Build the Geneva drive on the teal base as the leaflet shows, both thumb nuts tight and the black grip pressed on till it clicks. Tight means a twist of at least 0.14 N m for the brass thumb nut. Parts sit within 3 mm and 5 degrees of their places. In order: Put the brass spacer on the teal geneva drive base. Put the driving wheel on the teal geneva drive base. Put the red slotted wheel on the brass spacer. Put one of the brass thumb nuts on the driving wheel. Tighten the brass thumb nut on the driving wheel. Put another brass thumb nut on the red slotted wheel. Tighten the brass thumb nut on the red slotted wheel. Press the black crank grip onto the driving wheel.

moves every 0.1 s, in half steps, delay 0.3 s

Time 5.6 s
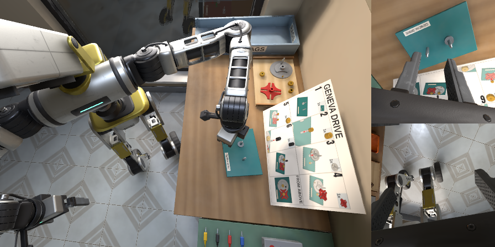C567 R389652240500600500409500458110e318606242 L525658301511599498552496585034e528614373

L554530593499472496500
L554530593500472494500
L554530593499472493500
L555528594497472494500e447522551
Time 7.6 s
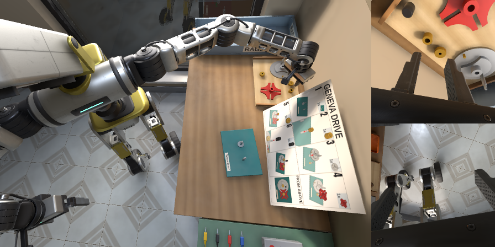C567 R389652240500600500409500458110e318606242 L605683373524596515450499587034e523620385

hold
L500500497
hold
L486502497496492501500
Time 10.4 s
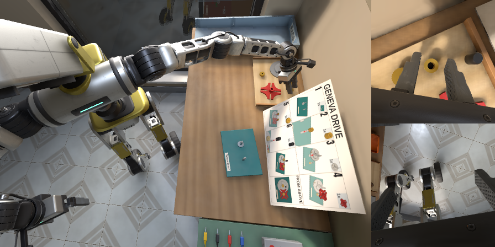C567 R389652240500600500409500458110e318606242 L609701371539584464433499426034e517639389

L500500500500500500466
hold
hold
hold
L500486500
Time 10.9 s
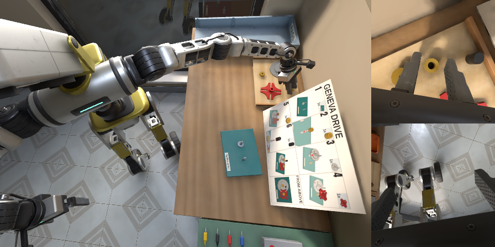C567 R389652240500600500409500458110e318606242 L609701371539585464433500426022e517639388

L500462500
L499432499
L499412499
L485414487e482482534
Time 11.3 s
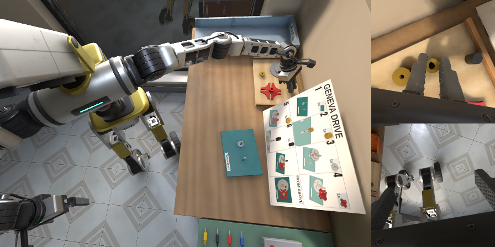C567 R389652240500600500409500458110e318606242 L609699371539585464433500426018e517639389

L461432468e465502545
L437456455e455514552
L423480444e450518549
L418496438e453518540
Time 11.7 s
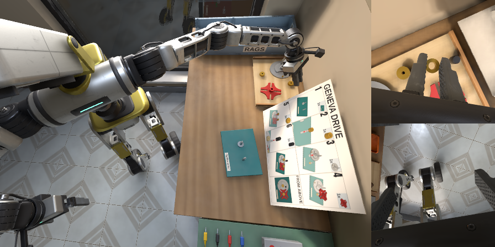C567 R389652240500600500409500458110e318606242 L607682369539585464433500426018e515633395

L416500436e457514533
L415502435e464510526
L415502435e470506521
L416502434e477504514
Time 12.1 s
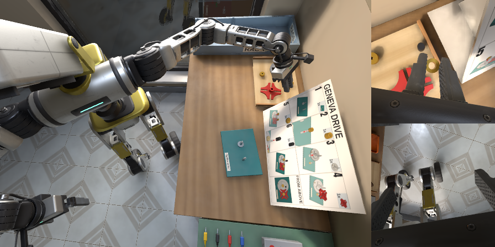C567 R389652240500600500409500458110e318606242 L591678357540584465433501426018e504636406

L419502431e486504508
L423502427e497500503
L426502424e509498494
L432500418e521494488
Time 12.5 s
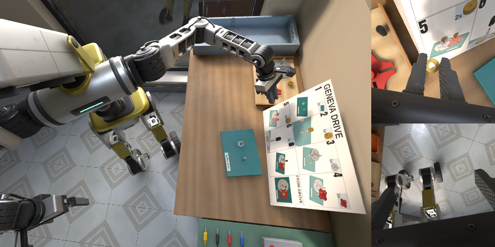C567 R389652240500600500409500458110e318606242 L572678344540584464433500426018e497637411

L439500414e537492475
L446500410e552486461
L452500407e560478453
L459498406e572456436
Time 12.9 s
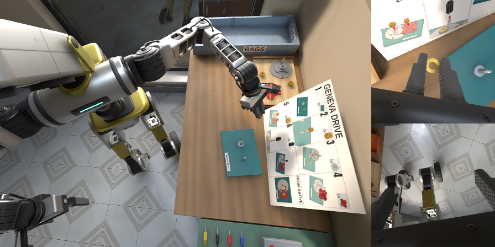C567 R389652240500600500409500458110e318606242 L557678327540584464433500426018e499637410

L465498403e578434425
L466504402e575428408
L469510405
L476520423
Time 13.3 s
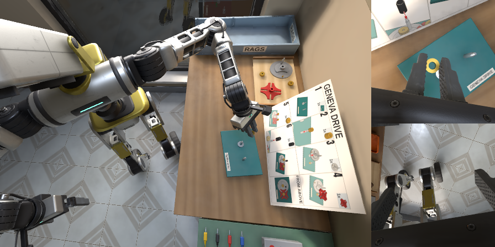C567 R389652240500600500409500458110e318606242 L547678307540585464433500426018e512631400

L484530452
L492528477
L499514493
hold
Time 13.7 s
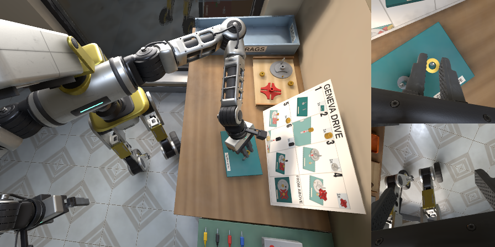C567 R389652240500600500409500458110e318606242 L541681288539585464433500426018e525618380

hold
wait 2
L503510503
L506522503
L504528501
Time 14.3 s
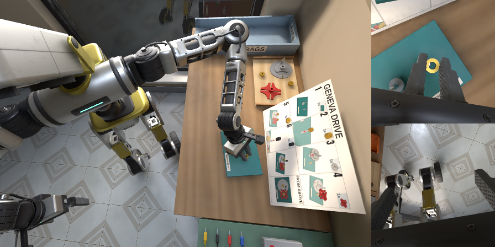C567 R389652240500600500409500458110e318606242 L541684287539585464433500426018e527617375

L500526500
L500526500
L500528500
L500532500
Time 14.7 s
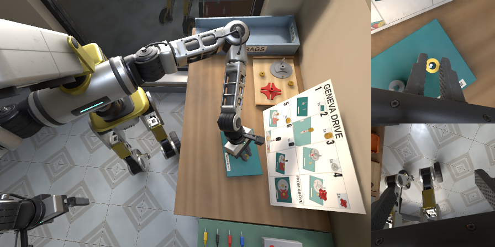C567 R389652240500600500409500458110e318606242 L541688287539585464433500426018e527617375

L500536500
L499534501
L499526501e502510493
L499514501
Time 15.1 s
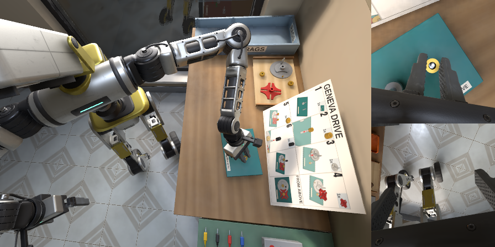C567 R389652240500600500409500458110e318606242 L542694287540584464433500426018e528618372

hold
hold
hold
L499500501500500500520
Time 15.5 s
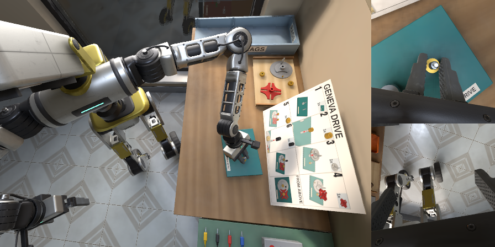C567 R389652240500600500409500458110e318607242 L542700287540584464433500426018e528619370

hold
hold
hold
L501494499
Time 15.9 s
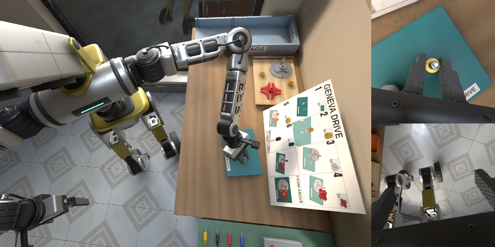C567 R389652240500600500409500458110e318607242 L541700287540584464433500426035e528619370

L501470499
L501442501
L507418513500496500500
L517412526500490500500e482496548
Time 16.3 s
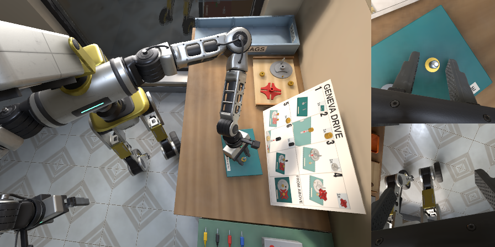C567 R389652240500600500409500458110e318607242 L541699287539584464433500426038e528619370

L533440554501478501500e478502555
L545474581501466501500e475510560
L552496594500460500500
L555500597501460499500
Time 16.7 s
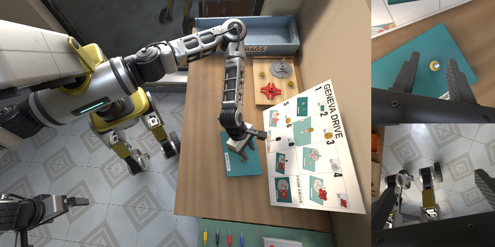C567 R389651240500600500409500458110e318607242 L544682291541584465437499423038e526619379

L554500596500462500500
L552500597500462500500
L552502597500460500500
L551502596501460499500e471510533
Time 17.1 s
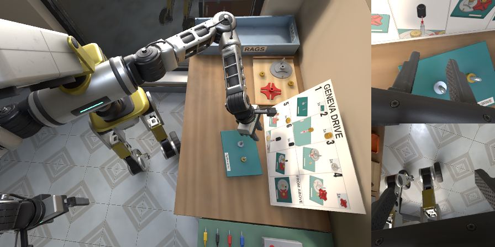C567 R389652240500600500409500458110e318606242 L555680311549585479461500408038e519621392

L551502596503460500500e474516528
L551500596501462501500
L551500596500462500500
L549500597500460500500
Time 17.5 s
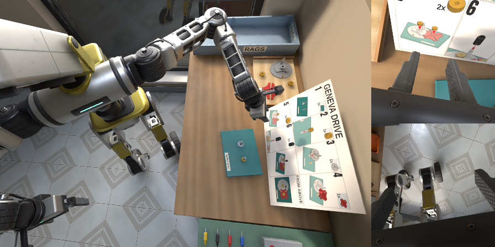C567 R389652240500600500409500458110e318606242 L566680332553585494490500401038e512623401

L549500597501460499500
L548500596501462499500e491504508
L548500596500462500500e496510501
L548500596500462500500
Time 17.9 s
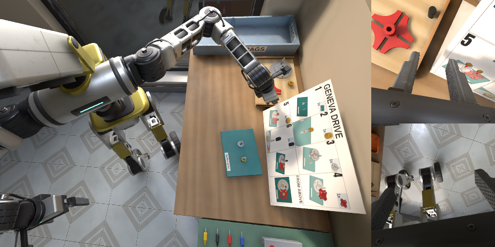C567 R389652240500600500409500458110e318607242 L577680353552585509519499402038e507625406

L549500594501462499500
L547500594501462499500
L547498594500460500500e517500483
L547500594500462500500e524500476
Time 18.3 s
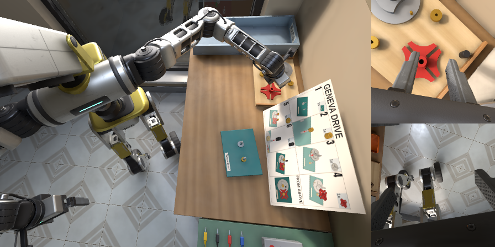C567 R389652240500600500409500458110e318606242 L588681374547585524546500411038e507625406

L547502591501462499500e530498468
L544504586501464499500
L534514567500472500500
L523520544500482500500
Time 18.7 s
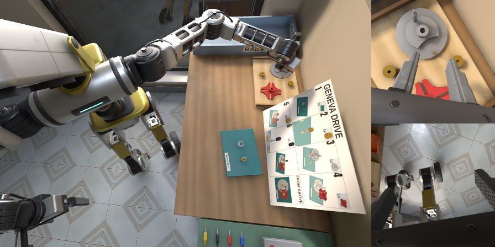C567 R389652240500600500409500458110e317607242 L598681394538585536570500428038e510625403

L514512520501492499500
L506502506
hold
hold
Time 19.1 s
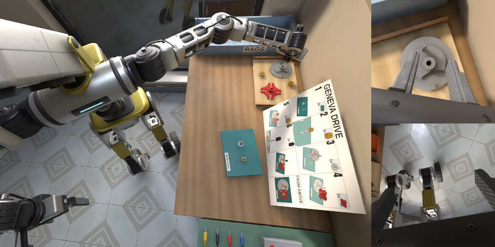C567 R389652240500600500409500458110e318606242 L605684407530585543582500442038e517623394

L499522499
L499544499
L499552499
L499550499
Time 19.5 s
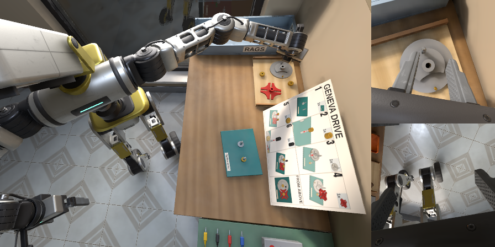C567 R389652240500600500409500458110e318606242 L605684408530585543582500442038e518623393

L499542499
L500530500
L500516500
hold
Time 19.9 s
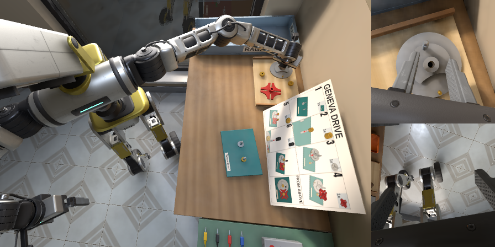C567 R389652240500600500409500458110e318606242 L604695407530585543582500442038e520623390

hold
hold
L500500500500498500462
hold
hold
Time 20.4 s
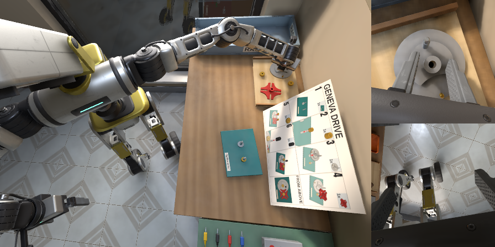C567 R389652240500600500409500458110e318606242 L604698407531585543582500442038e522623387

hold
L500486500e498494507
L500460500e490490521
L500430500501502501500
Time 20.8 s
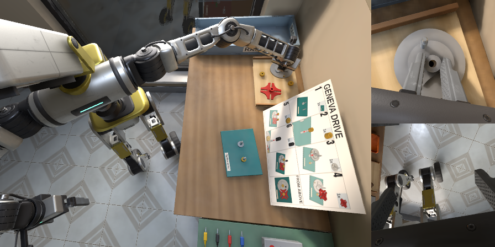C567 R389652240500600500409500458110e318606242 L604698407530585543582500443023e522622387

L499404499
L488410484500508500500
L468432458500522500500
L452458436501536499500e445508564
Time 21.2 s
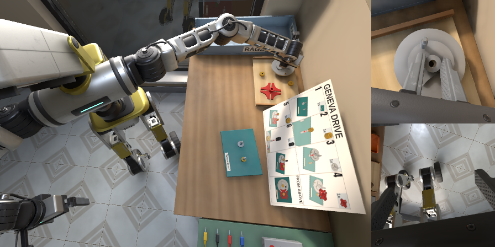C567 R389652240500600500409500458110e318606242 L604690407530585543582500443022e520621391

L440480421500544497500
L435496413499546499500
L432500410499546501500
L432502407499548501500e466500528
